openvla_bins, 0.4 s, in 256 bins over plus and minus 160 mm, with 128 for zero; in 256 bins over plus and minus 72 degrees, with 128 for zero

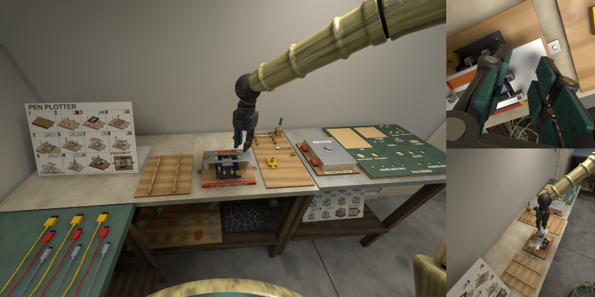R 81 -19 697, 0 78 63, 81 37 -45, 30. Base. Head -3 39. Camera 550, 0 -78 -63

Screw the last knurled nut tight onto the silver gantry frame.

185 126 144 128 69 81 67 128 128 128 128 128
